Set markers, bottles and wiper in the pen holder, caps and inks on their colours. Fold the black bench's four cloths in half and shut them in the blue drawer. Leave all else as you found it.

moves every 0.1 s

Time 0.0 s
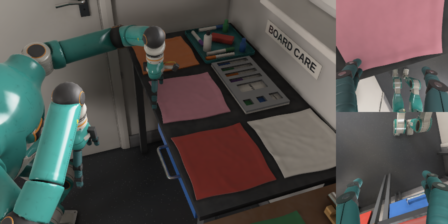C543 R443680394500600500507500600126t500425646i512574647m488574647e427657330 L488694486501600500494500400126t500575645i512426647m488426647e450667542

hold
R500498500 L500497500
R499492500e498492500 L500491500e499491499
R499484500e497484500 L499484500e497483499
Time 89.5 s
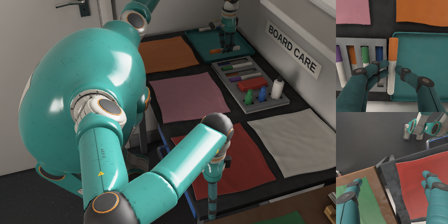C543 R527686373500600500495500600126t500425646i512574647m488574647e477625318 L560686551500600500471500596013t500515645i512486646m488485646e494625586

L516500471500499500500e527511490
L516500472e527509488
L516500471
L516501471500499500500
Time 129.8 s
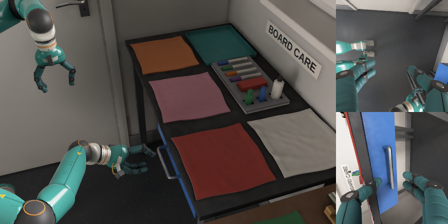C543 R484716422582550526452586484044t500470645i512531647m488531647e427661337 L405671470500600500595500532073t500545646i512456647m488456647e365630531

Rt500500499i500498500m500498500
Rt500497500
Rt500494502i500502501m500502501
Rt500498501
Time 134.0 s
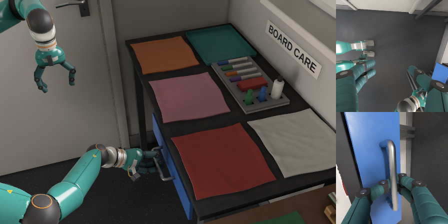C543 R493724425582550526452586484000t500497642i512502644m488503645e427666343 L405671470500600500595500532073t500545646i512456647m488456647e365630531

R481498494
R480498494
R480498494e499498491
R480498494i500486493e499498492
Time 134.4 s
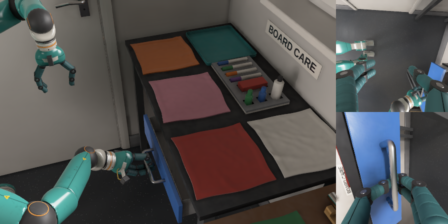C543 R485724423582550527452586484000t500498642i512503645m488503645e426666339 L405671470500600500595500532073t500545646i512456647m488456647e365630531

R481498494e498499492
R481498494
R481498494
R481498494
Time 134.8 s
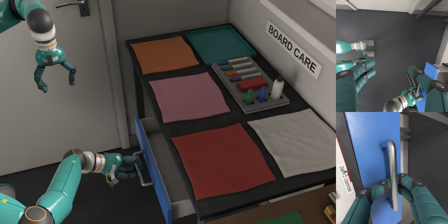C543 R477724420582550527452586484000t500498642i512503645m488503645e425667336 L406671470500600500595500532073t500545646i512456647m488456647e365630531

R480498493
R480498493m500486493
R481498493
R481498494
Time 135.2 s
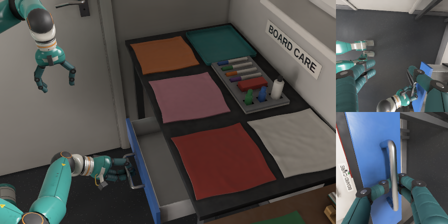C543 R469724418582550527452586484000t500498642i512503645m488503645e424668333 L406671470500600500595500532073t500545646i512456647m488456647e365630531

R481498493
R481498493
R481498493
R481497493
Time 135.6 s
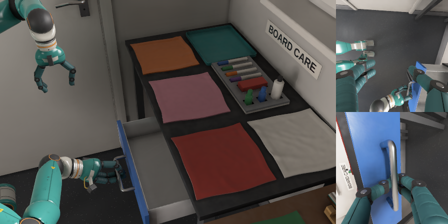C543 R461724415582550527452586484000t500498642i512503645m488503645e422669330 L406671470500600500595500532073t500545646i512456647m488456647e365630531

R481497493
R481498493
R480498493e498501497
R480497493e498501497
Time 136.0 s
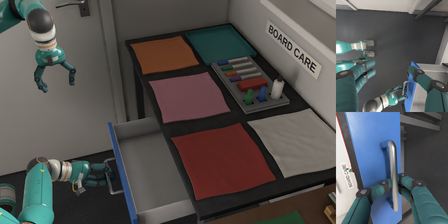C543 R453724412582550527452586484000t500498642i512503645m488503645e421670329 L406671470500600500595500532073t500545646i512456647m488456647e365630531

R483497493e498502497
R486497494e498502497
R489497495e498502498
R492497496e498501498
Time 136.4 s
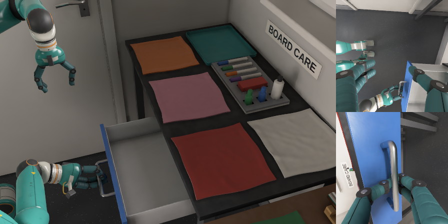C543 R446724410582550527452586484000t500499642i512503645m488503645e420672327 L406671470500600500595500532073t500545646i512456647m488456647e365630531

R495498498e499500499
Re500499500
hold
hold
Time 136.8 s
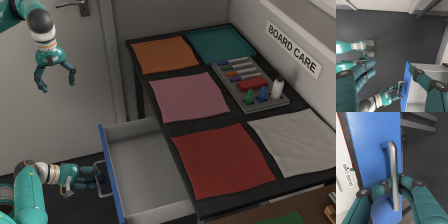C543 R445724410582550527452587484000t500499642i512503645m488503645e420672327 L406671470500600500595500532073t500545646i512456647m488456647e365630531

R497497498
R495497497
R493498497
R492498496
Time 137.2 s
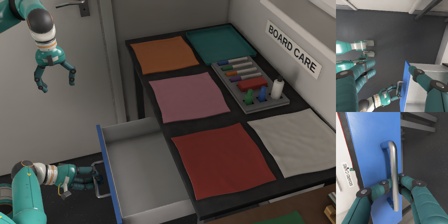C543 R443724409582550527452587484000t500499642i512503645m488503645e420673327 L406671470500600500595500532073t500545646i512456647m488456647e365630531

R490498496
R490498496
R491498496
R491498496
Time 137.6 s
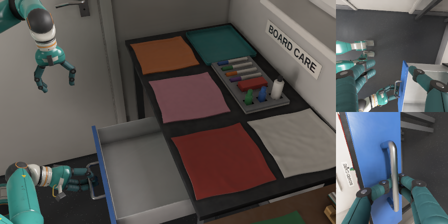C543 R439724408582550527452587484000t500499642i512503645m488503645e419674326 L406671470500600500595500532073t500545646i512456647m488456647e365630531

R491498496501501500500
R491498496
R490498496500500500500
R490498496
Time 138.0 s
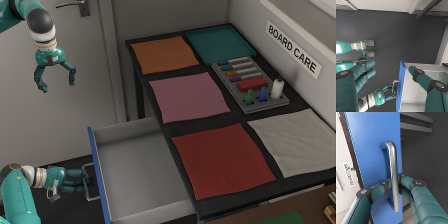C543 R435724407582550527452587485000t500499642i512503645m488503645e418676326 L406671470500600500595500532073t500545646i512456647m488456647e365630531

R491498496
R491498496
R491498496
R492498497
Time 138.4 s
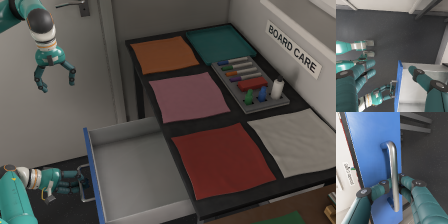C543 R432724406582550527452587485000t500499642i512503645m488503645e417677326 L406671470500600500595500532073t500545646i512456647m488456647e365630531

R494498497
R496498497
R497498498
hold
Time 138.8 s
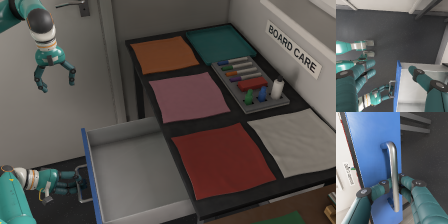C543 R431724405583550527453587485000t500499642i512503645m488503645e417678326 L406671470500600500595500532073t500545646i512456647m488456647e365630531

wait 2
Rt500507496i500492497m500492497
Rt500501500i500499500m500499500
Rt500499500i500501500m500501500
Rt500497499i500502499m500502499
Rt500496499i500503499m500503499
